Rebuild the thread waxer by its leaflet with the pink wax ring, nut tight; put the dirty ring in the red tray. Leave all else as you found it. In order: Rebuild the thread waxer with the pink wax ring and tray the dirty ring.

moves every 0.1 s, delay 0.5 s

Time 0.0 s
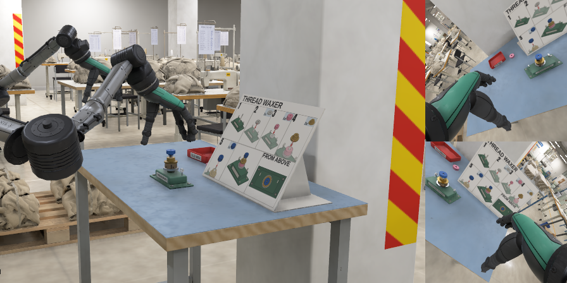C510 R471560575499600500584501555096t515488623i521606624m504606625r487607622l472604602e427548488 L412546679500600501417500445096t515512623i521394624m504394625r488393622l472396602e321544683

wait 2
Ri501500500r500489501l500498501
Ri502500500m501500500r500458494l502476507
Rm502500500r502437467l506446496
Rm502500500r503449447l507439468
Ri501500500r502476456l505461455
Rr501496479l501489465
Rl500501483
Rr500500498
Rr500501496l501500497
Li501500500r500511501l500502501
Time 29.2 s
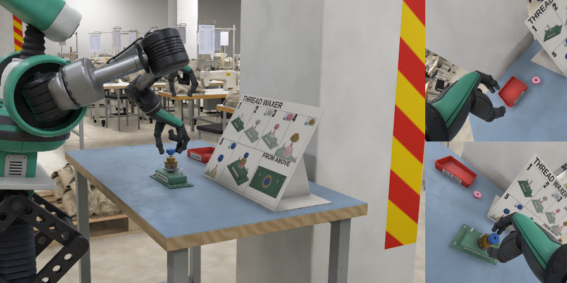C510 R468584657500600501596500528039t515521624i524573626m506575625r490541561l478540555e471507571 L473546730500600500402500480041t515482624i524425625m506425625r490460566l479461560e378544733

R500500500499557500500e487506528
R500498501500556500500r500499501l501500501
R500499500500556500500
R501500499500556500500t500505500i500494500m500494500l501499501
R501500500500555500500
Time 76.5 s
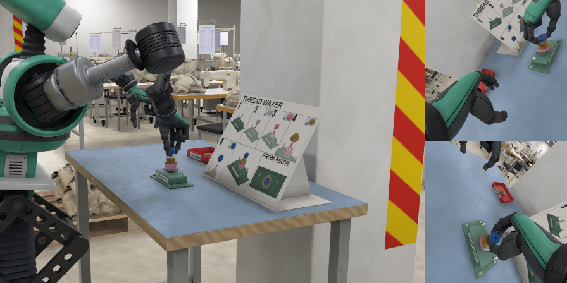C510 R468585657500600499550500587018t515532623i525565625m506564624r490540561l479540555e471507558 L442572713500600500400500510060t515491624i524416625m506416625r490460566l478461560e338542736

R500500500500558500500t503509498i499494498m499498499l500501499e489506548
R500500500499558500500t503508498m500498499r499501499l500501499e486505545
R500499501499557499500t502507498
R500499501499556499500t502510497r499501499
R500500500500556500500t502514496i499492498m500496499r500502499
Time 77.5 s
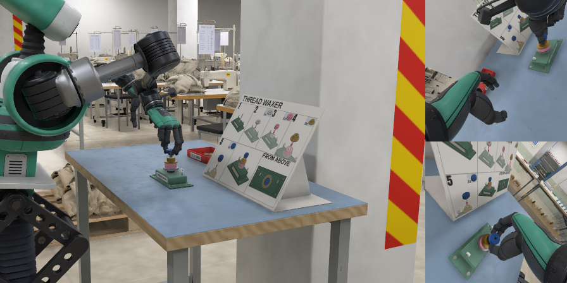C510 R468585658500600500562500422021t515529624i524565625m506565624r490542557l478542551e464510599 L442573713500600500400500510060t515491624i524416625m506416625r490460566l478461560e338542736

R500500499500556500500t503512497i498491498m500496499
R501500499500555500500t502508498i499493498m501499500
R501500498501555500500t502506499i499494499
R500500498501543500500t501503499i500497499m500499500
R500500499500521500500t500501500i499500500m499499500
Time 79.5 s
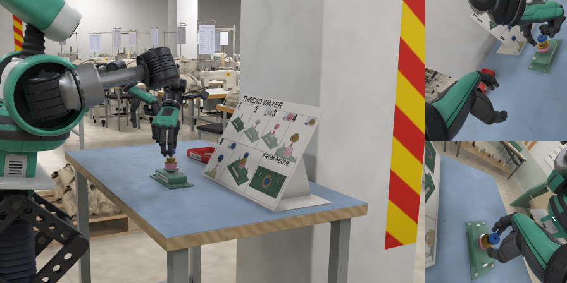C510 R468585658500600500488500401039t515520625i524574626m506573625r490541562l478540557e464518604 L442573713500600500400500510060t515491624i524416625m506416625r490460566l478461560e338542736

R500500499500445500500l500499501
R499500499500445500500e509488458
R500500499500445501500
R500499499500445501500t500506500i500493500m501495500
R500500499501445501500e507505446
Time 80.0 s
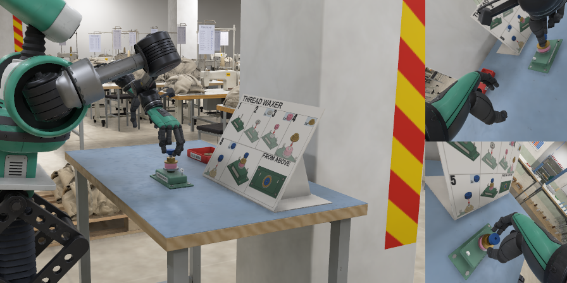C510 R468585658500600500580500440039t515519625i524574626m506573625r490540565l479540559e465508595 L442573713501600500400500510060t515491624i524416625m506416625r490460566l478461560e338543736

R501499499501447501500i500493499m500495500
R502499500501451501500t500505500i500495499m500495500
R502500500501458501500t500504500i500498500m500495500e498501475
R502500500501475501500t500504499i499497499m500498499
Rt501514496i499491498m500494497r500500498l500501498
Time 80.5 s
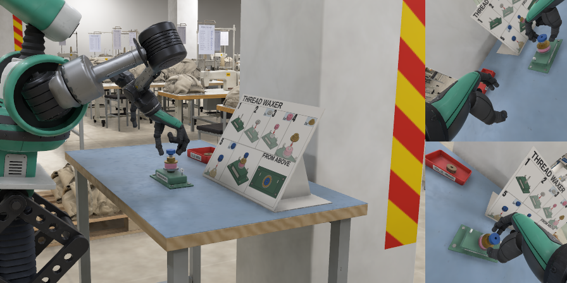C510 R468585657500600499592501539037t515520625i524572626m506573625r490540566l479539560e470504572 L442573713501600500400501510060t515491624i524416625m506416625r490460566l478461560e338542736

Rt501516495i499490497m499494497r500500497l501500497
Rt501517494i499489497m500493497l501501497
R500499500500500500500t501511497i499492498m500496499r500500497l501501497
Rr500500497
R499500500500511500500t501510497l500500498e501501503
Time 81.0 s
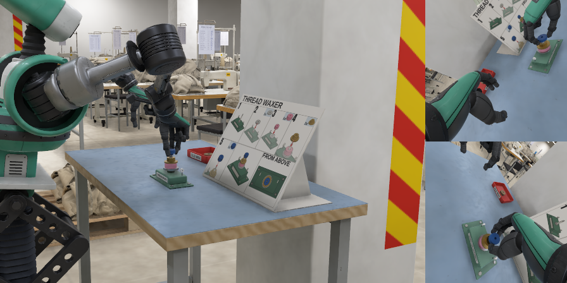C510 R468585657501600499536500593023t515528624i524567626m506565625r490540566l479539560e470506556 L442573713500600500400500510060t515491624i524416625m506416625r490460566l478461560e338542736

R499500499500530500500t501509497i498493498r500500497l500500498
R499500500500545500500m500497498l500500498
R499500500500552499500t503509497m500496498r500501497l500501498
R499500500500555499500t503512497i499492498m500495498l500501498
R499499500499556500500t503517494i498489496m499492497e492495554
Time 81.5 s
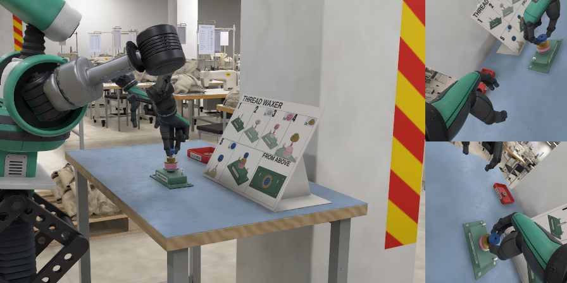C510 R468585657500600500535500594020t515530624i524565625m506564625r490540561l479540555e470506555 L442573713500600500400500510060t515491624i524416625m506416625r490460566l478461560e338542736

R499499500499556500500t503520493i498488496r499501499l500501499
R499500500499556499500l500501499
R499499500499557499500t504521493i498486496m500491497
R500499500499556500500r500501499
R500499500500555500500t504519494i498487497m500492498
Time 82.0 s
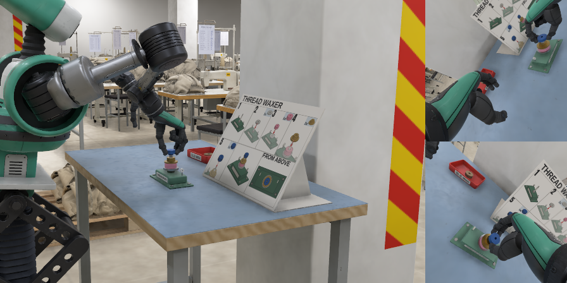C510 R468585657500600501591500541020t515530623i524565625m506564624r490541558l479541552e470504571 L442573713500600500400500510060t515491624i524416625m506416625r490460566l478461560e338542736

R500499500500555500500t503518495i499488497m500494498r500501499
R500500501500555500500t503514496i499490497m500496498e494515519
R500500501500555500500t502510498i499493498m500498499e494510515
R500500500500555500500t502507498i498494498m500499499
R500500500500555500500t502504499i499495499m500499500
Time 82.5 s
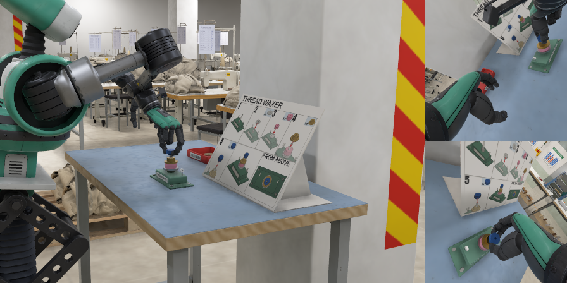C510 R468585658500600500580500441019t515530623i524565625m506563624r490542556l478542551e465509595 L442573713500600500400500510060t515491624i524416625m506416625r490460566l478461560e338542736

R501500500500556500500t502503499i499496499m501500500r500500501l500499501
R501500500500556500500t502505499i499495499m500499500
R501500499501555499500t502508498i498494498m500498499
R500500499501555499500t502510498i498493498m499497499l501500500e516497465
R500500499501549500500t501506499i499495499m500498500
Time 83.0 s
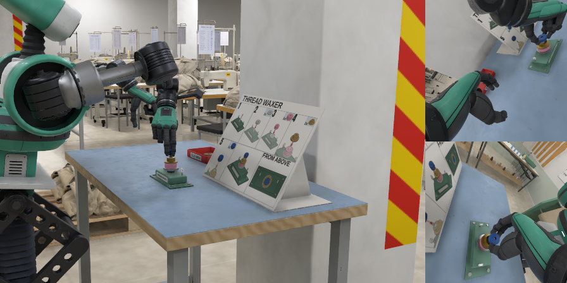C510 R468585658500600500489500401020t515530624i524565626m506564625r490543556l478542551e463516604 L442573713501600500400500510060t515491624i524416625m506416625r490460566l478461560e338542736

R500500499501528501500t500502500i500499500m501500500l500500499
Rt500499500i501501500m501502500l499500500
R500500500500501500500t501499500i500502500m500502500
R500500500500493500500t501498500i500503500m500503500
R500500499500473500500t501498500i500503500m500503500
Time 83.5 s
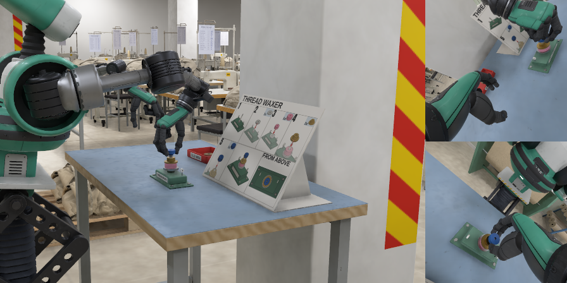C510 R468585658501600499409500459020t515529624i524564626m506564624r490542557l478541552e469520594 L442573713500600500400500510060t515491624i524416625m506416625r490460566l478461560e338542736

R500500500500456500500t500493500i500508500m500507500r500500502l501500501
R499500501500448500500t500494500r500498503l502498503
R499500502500447499500r500497504l501499503
R499499501500447499500i500501499m500502500r500498504l501498504e487491520
R499499500499446500500r500498503l500499505
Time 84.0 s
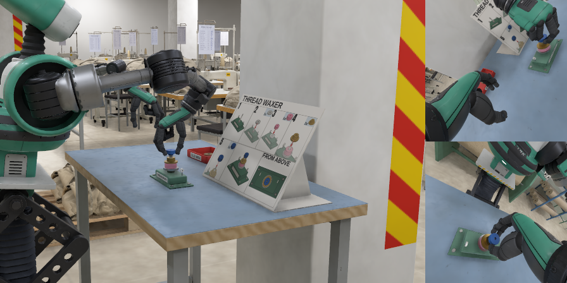C510 R468585658500600500402500479024t515527624i524567626m507566625r490542557l477541552e471520589 L442573713500600500400500510060t515491624i524416625m506416625r490460566l478461560e338542736

R499499500499446500500i500499500r500500502
R500500500500447499500r500500502
R500499500500447499500r500500502e499480492
R499499499500447500500r500500502l501500501
R499499499500448500500
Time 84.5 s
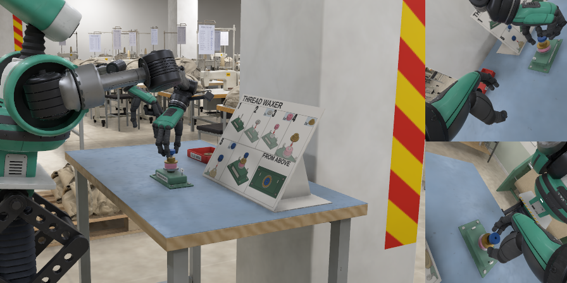C510 R468585658500600501456500410038t515521624i524574626m507573625r490540561l478540555e465520603 L442573713500600500400500510060t515491624i524416625m506416625r490460566l478461560e338542736

R499500499500448500500r500501501
R499500499500448500500r500501501e506483472
R499500499500448500500t500504500i500495500m500497500
R500499499500448500500t500509500i500494500m500491500
R500499499500448500500t500510500i500494500m500490500
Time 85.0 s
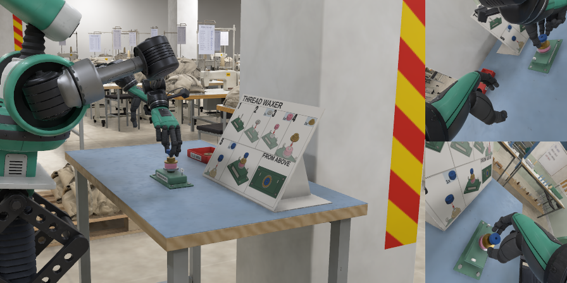C510 R468585658500600500552500415038t515520624i524573626m507573625r490539565l478539559e463511601 L442573713501600500400500510060t515491624i524416625m506416625r490460566l478461560e338542736

R499500498500448500500t500504500i500494500m500495500
R500500499500448500500t500503500i500495500m500501500e507502451
R500500500501447501500t501511497i499493498m499494498r500500499l500500499
R499499500501454501500t503528489i497485495m499485494r500500497l500500498
R500499499501474500500t505538481i497481492m499478490l501500497
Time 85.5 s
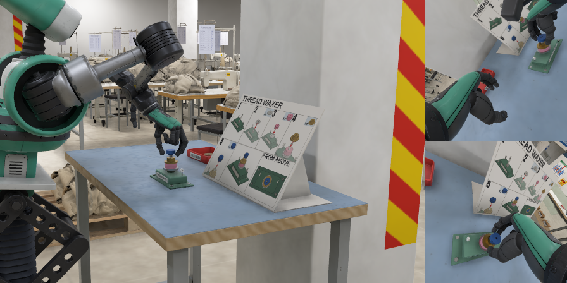C510 R468585658500600500600500496031t515524624i524569626m507570625r490540566l479539560e467503584 L442573713500600500400500510060t515491624i524416625m506416625r490460566l478461560e338542736

R501499500501499500500t503533485i498484494m500481492r500500497
R500499500500526501500t501528488i498485495m500483493r500500497l501501497e498493519
R500499500500545501500t499520493i498490497m499487496r500500497
R500499501500552500500t499517495i498491498m499488496r500500497l500500498
R500499500500554499500t499515495i498492498m499489496r500500497l500500498
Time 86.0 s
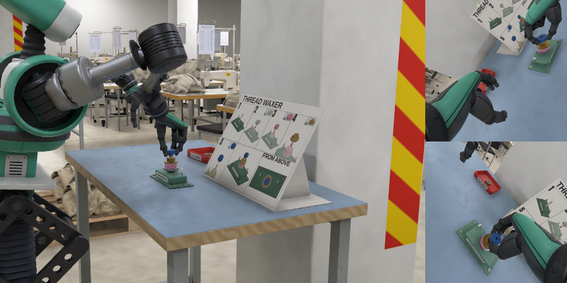C510 R468585658500600499561500579019t516531624i524564625m506566625r490540565l479539559e470505560 L442573713500600500400500510060t515491624i524416625m506416625r490460566l478461560e338542736

R500499500499554499500t499514495i499493498m500490496l500500498e490498551
R500500500499553500500t500512496i499495498m499491496r500501498l500501498
R500499499499552500500t499509497i499497498m499493497l500501498
R500499499500552500500t500511497i499497499m499492497r499501498
R500499499500553499500t500516495i499493498m500489496r499501499l500501499
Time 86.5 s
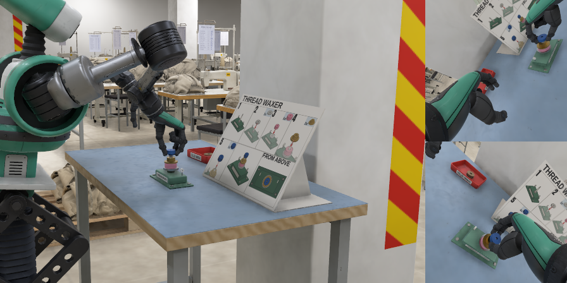C510 R468585658499600500591501542018t516531624i524563625m506566626r490540560l479540555e470504571 L442573713500600500400500509060t515491624i524416625m506416625r490460566l478461560e338543736

R500499499500553500500t500521493i498490498m500487495
R499499499500552500500i498491497r500502499l500501499
R499499499500552500500m499487495e496515516
R499499499500552500500t499519493i499492497
R499499499500552500500t499519494i499493498m499488495
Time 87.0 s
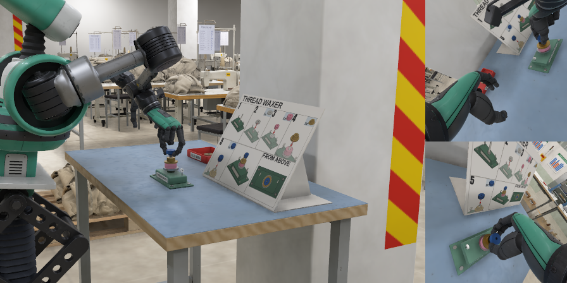C510 R468585658500600500585501447019t516530624i524564625m506566625r490541557l479540552e465507594 L442573713500600500400500510060t515491624i524416625m506416625r490460566l478461560e338542736

R499499499500552500500
R499499499501552500500t499518494
R499499499501552500500
R499499499501553500500t499517495i499494499m500489496
R499499499501553500500t499515496i499496499m500490496e515497466
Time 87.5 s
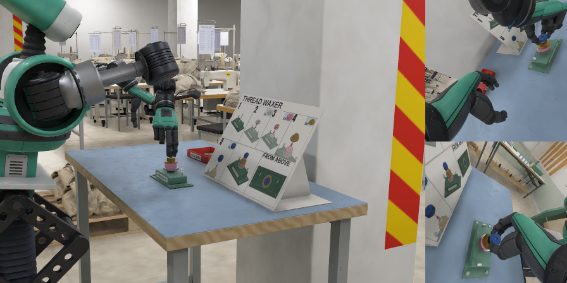C510 R468585658500600500502500400018t516531624i524563625m506565625r490543556l478542551e463516604 L442573713500600500400500510060t515491624i524416625m506416625r490460566l478461560e338542736

R498499500501546500500t501510497i499497499m500493497
R499499500500526500500t503503500i499500500m500498500
R499499501500509500500t505500500i500502500m500501500
Rt505499500i500502500m500502500
Rt504499500i500502500m500503500
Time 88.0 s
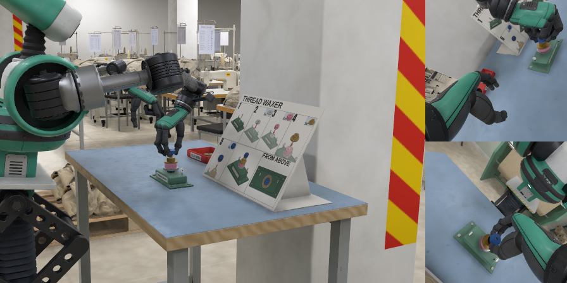C510 R469585657500600499418500443019t514530624i524562625m506565625r490543556l478542551e468522597 L442573713500600500400500510060t515491624i524416625m506416625r490460566l478461560e338542736

Rt502498500i500502500m500503500
Rt502494500i500507500m500506500r500499502l500499501
Rt502492500i500508500m500506500r500497503l501498505
Rt501494500i499506500r500498506l500499504
R500500500500489500500t500498500r500499504l501498504
